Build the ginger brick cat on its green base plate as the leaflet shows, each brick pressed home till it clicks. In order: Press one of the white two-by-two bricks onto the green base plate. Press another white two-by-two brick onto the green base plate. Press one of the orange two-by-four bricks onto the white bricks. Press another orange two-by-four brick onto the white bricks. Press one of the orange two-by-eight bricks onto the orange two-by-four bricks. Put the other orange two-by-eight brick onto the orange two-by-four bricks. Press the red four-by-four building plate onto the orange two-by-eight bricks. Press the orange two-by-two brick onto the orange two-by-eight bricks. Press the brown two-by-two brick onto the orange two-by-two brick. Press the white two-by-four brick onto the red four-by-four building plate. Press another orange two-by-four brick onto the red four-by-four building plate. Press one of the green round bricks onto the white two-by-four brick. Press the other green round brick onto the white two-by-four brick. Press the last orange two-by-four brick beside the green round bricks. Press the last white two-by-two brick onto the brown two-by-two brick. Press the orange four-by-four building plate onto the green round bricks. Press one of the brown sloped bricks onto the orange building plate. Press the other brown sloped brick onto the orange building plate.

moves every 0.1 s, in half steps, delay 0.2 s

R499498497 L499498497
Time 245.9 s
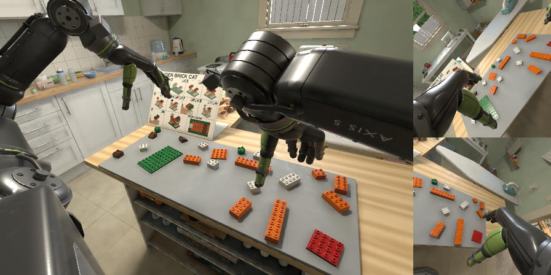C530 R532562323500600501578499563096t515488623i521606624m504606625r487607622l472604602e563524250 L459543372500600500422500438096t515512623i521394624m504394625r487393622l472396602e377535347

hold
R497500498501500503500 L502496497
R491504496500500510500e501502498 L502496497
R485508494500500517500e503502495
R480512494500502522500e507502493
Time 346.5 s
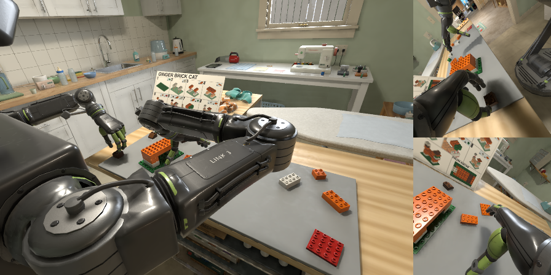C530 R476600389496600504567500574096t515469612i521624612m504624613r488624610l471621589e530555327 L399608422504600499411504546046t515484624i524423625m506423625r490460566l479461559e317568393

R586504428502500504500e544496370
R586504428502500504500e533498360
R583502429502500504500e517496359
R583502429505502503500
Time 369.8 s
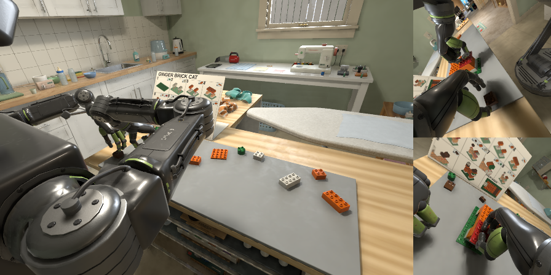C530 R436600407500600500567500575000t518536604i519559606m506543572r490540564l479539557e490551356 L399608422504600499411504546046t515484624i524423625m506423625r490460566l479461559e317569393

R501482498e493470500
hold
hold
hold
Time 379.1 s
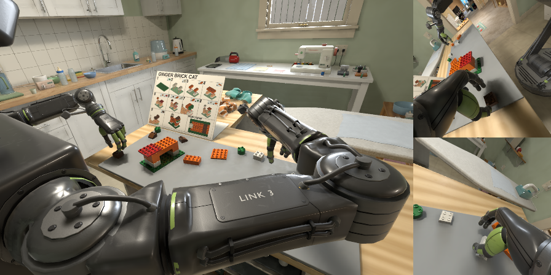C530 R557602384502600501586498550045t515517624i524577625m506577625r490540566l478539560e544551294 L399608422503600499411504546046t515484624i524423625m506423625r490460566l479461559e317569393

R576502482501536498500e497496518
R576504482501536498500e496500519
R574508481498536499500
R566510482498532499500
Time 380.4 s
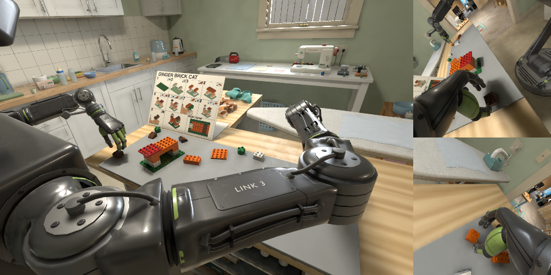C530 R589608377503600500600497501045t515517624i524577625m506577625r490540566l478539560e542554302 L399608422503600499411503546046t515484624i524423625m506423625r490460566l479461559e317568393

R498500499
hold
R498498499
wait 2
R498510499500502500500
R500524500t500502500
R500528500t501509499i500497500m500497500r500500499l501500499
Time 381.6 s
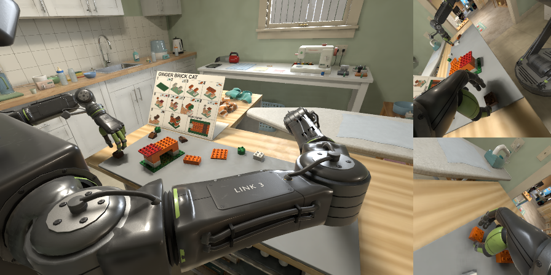C530 R588613377503600500600497500037t515522624i524575625m506574625r490540566l479539559e541557303 L399608422503600499411503546046t515484624i524423625m506423625r490460566l479461559e317568393

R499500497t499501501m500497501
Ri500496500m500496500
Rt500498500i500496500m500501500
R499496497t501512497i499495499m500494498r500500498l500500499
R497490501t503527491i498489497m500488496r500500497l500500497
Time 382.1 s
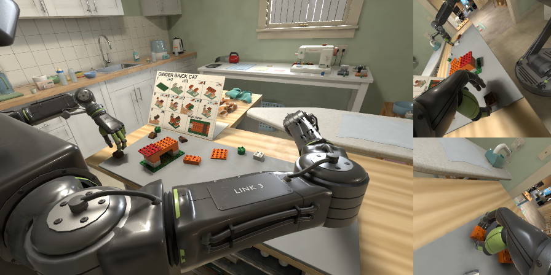C530 R588615377503600500600497500030t515525624i524570625m506570625r490540566l479539560e541557303 L399608422503600499411503546046t515484624i524423625m506423625r490460566l479461559e317568393

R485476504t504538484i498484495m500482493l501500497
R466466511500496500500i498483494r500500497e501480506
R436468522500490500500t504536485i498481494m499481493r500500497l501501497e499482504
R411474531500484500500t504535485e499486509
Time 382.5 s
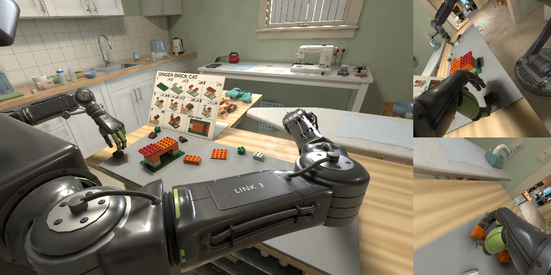C530 R587613378503600500600497500026t516528624i523569625m506569625r490540564l479539558e541556303 L399608422503600499411503546046t515484624i524423625m506423625r490460566l479461559e317568393

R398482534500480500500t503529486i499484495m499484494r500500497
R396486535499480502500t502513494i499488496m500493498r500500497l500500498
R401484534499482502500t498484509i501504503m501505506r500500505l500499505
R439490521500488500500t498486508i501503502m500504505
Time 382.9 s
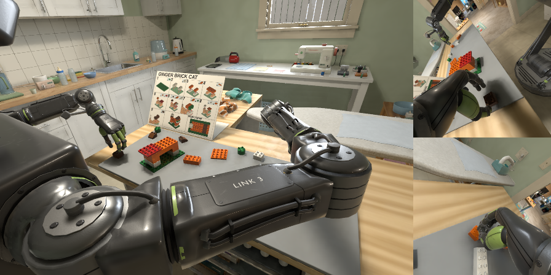C530 R570607384504600500599496511000t517552616i522558622m506553620r490540561l479540555e541553304 L399608422503600499411503546046t515484624i524423625m506423625r490460566l479461559e317569393

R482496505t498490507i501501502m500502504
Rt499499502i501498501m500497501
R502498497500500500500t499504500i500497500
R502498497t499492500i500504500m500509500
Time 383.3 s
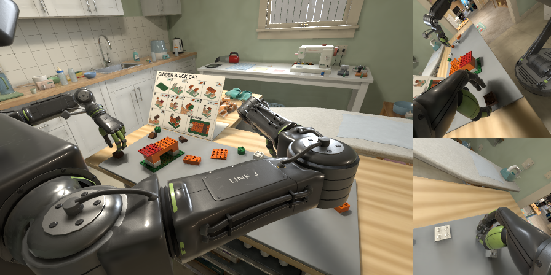C530 R556605389504600500598496520004t516539624i524561625m506556625r490540565l479539559e540553307 L399608422504600499411504546046t515484624i524423625m506423625r490460566l479461559e317568393

R508498496500506500500t500477500i500517500m500522500
R520496492500512500500t500476500i500518500m500522500
R536496486500522500500
R550496481502530501500
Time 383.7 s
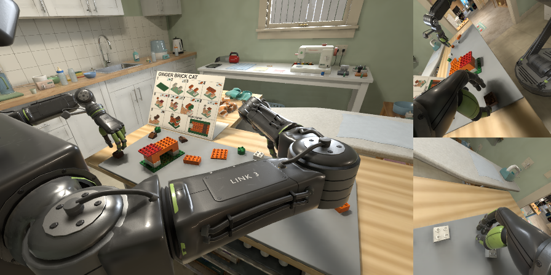C530 R557605389504600500598496518015t515534625i524564625m506563625r490540566l479539560e540553308 L399608422503600499411504546046t515484624i524423625m506423625r490460566l479461559e317568393

R556496478502532501500
R558496479500532500500
R550500481500530500500
R537506485500524500500
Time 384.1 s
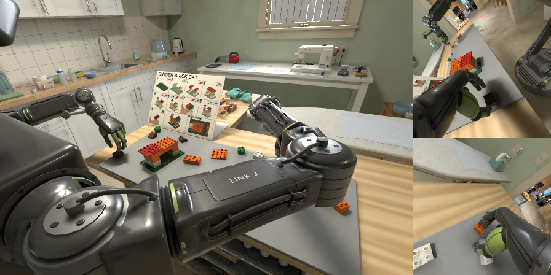C530 R567605386503600500600497498044t515517624i524577625m507577625r490540566l479539560e540553309 L399608422503600499411504546046t515484624i524423625m506423625r490460566l479461559e317568393

R524510490500514500500
R512514494
hold
R502502497
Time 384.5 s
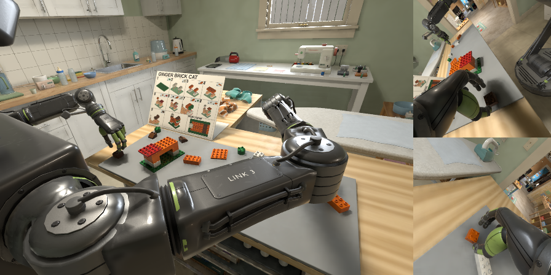C530 R575606383502600499598497480045t515517624i524577625m507577625r490540566l479539560e539555311 L399608422503600499411503546046t515484624i524423625m506423625r490460566l479461559e317568393

R501498498501500498500
hold
hold
R499500497
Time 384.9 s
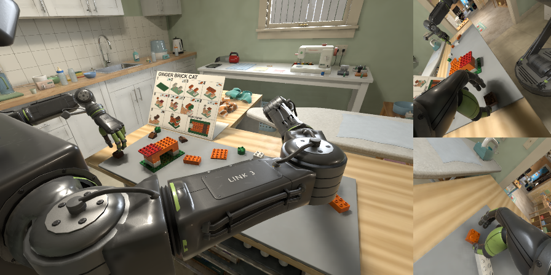C530 R576608382503600499598497480045t515517624i524577625m507577625r490540566l479539560e539555311 L399608422503600499411503546046t515484624i524423625m506423625r490460566l479461559e317568393

R498512499e498500506
R498522499t500501500
R498526499t501509499i499496500m500496499r500500499l500500499
R498524499t500503500i500497500m500497500r499500500l500499500
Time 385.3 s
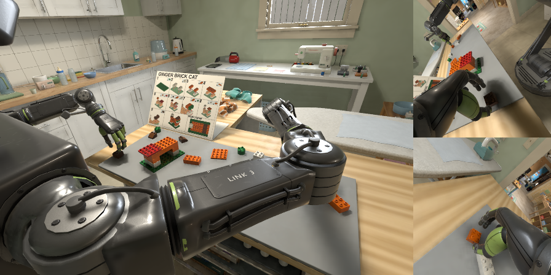C530 R576610383503600500598497480045t515517624i524577625m507577625r490540566l479539560e539555311 L399608422503600499411503546046t515484624i524423625m506423625r490460566l479461559e317568393

R499516497t501512498i500495499m500494499r500500499l500500499
R499506497t499502500i500496500m500497500r500500501l500500501
R499502497t500502500i500496500m500496500
R498502499t499496501m500496501
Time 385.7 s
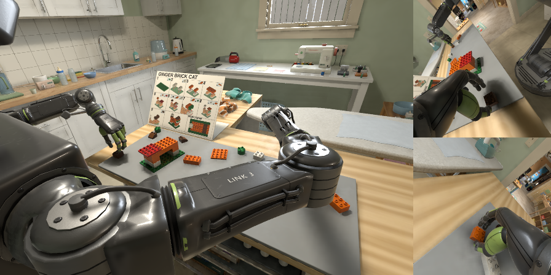C530 R576615383503600500598497480032t516525623i524572625m507572625r490540565l479539559e538558312 L399608422503600499411504546046t515484624i524423625m506423625r490460566l479461559e317568393

Ri500496501
Ri500496500m500495500
R499494497i500495500m500495500
R497488498i500494500m500495500
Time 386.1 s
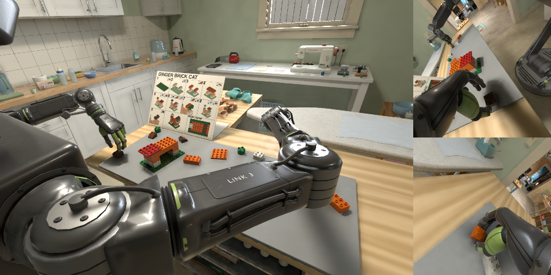C530 R576615383503600500598497480031t515523624i524569626m506568626r490540566l479539560e538558312 L399608422503600499411503546046t515484624i524423625m506423625r490460566l479461559e317568393

R486476503500498500500m500501500
R469466510500496500500t501509498i500497499m500496498r500500499l500500499
R438468520500486500500t503525493i499492496m499490495r500500497l501500497
R412474529500478500500t504538487i498485494m499483493e496484512
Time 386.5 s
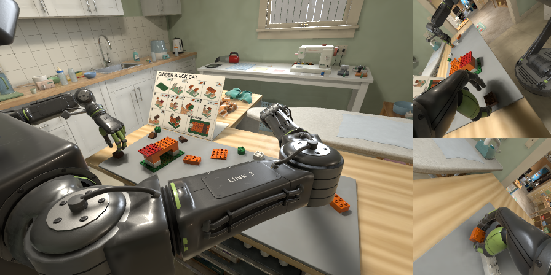C530 R574612383503600500598497481030t514520624i524564626m507565626r490540566l479539560e538557312 L399608422503600499411503546046t515484624i524423625m506423625r490460566l479461559e317568393

R400480533500474500500t504539485i497482493m499482492r500500497
R398482534499474502500i497481493m499481491r500500497l501500497
R401482534499474502500r500500497
R401484534500474500500r500500497
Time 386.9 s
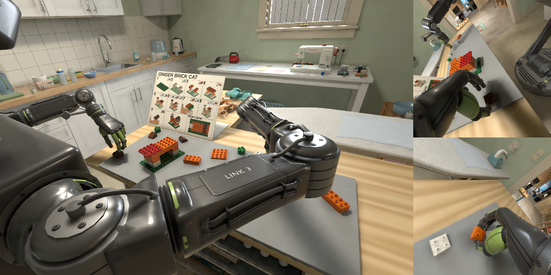C530 R557607389504600500600496495025t515524624i524565625m507565625r490540563l479539557e538554314 L399608422503600499411503546046t515484624i524423625m506423625r490460566l479461559e317569393

R398484534502474501500r500500497l500500498e481492535
R398484534501474503500e477488540
R400486533500474500500r500501497l500501498e472492544
R400486533500472500500e469494544
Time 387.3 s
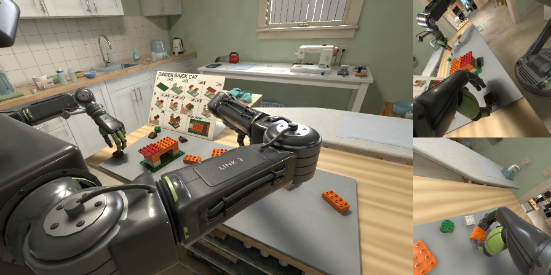C530 R532603399503600501598497518025t515525624i524565625m507565625r491540559l479539554e534553321 L399608422503600499411504546046t515484624i524423625m506423625r490460566l479461559e317569393

R400484533499472502500e467494545
R402484532499474502500r499501499l500501499e463494547
R400484533502474501500e458492546 Le502504501
R401484534502474501500e453490548
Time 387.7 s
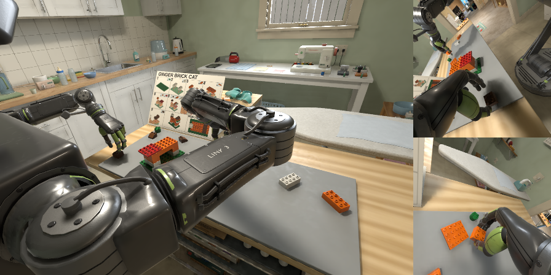C530 R512601406503600501593497536025t515525624i524565625m507565625r491541557l479540552e527551331 L399608422503600499411504546046t515484624i524423625m506423625r490460566l479461559e317568393

R400484533500474500500r500501499l500501499 Le502506501
R401480531502474501500
R401482534502472501500
R401490534500474500500
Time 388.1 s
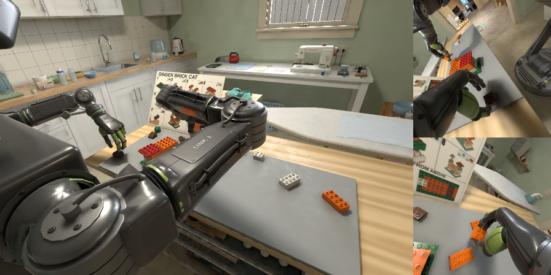C530 R487597415503600502583497555025t515525624i524565625m507565625r490542556l478541551e517549341 L399608422504600499411504546046t515484624i524423625m506423625r490460566l479461559e317569393

R404488533502476501500
R413492527502478501500
R437504517502484501500
R465514508502492501500
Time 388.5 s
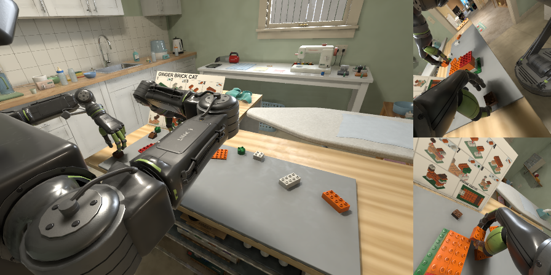C530 R465595423502600502571497571025t515525624i524565625m507565625r490542556l478542551e504548350 L399608422503600499411504546046t515484624i524423625m506423625r490460566l479461559e317568393

R486516503
R498510499
R502504497
hold
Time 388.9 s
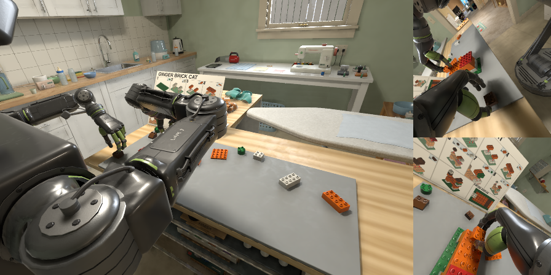C530 R458598425502600502567497574025t515525624i524565625m507565625r490542556l478542551e498550353 L399608422503600499411504546046t515484624i524423625m506423625r490460566l479461559e317569393

R501500498
hold
hold
R504500498 L500510500
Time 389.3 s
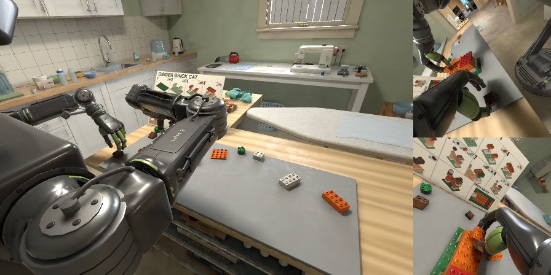C530 R458598425502600502567497574025t515525624i524565625m507565625r490542556l478542551e498550353 L399608422504600499411504546046t515484624i524423625m506423625r490460566l479461559e317568393

R506498499500498500500 L500522500
R509500504 L499526497t501490499i500504500m500505499r500500499
R511500505 L499524497t500496500i500503500m500503500r500500501
R506502502 L499516497t501486498i499507499m500507498r500500499l500500499
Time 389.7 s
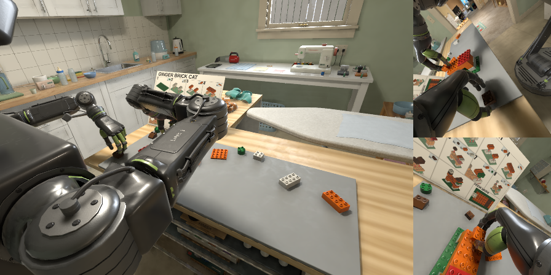C530 R459598426502600502566497575025t515525624i524565625m507565625r490542556l478542551e498550353 L399611422504600499411504546046t515484624i524423625m506423625r490460566l479461559e317569393

R498502499 L502506497t500498500i500503500m500504500r500500501l500500501
R498500496 L502502497t500498501i500504501m500504501
R496500495 L501502498t499503501i500498501m500498501
R499500494 Lt501487497i499505499m500505498r500500499l500500499
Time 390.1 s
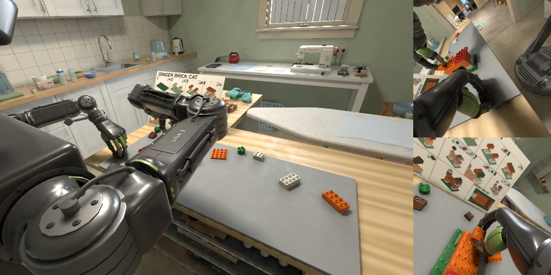C530 R459599426502600502566497575025t514525624i524565625m506565625r490542556l478542551e498551353 L398615422504600499411504546030t516474623i523429625m506429624r490460565l479461559e317570393

R502500494 Lt503470490i498515496m500514495r500500497l500500497
R503500495 L501494496t504463484i498520494m499519493l501500497
R504500498 L501488496t503466485r500500497
R501502498 L499476497t503465485i498519494m499518493r500500497l501499498
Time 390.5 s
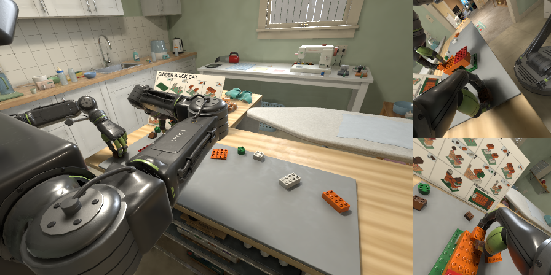C530 R459599426502600502566497575025t515525624i524565625m507565625r490542556l478542551e499551353 L399615422504600499411504546026t516472623i523430625m506431625r490460564l478461558e317570393

R499502497 L501464498l501500498
R498506496501500498500e493496503 L503454499r500500497l500500498
R499512497504500498500 L501452498r500500497l500500498
R499512497505500496500 L499462497
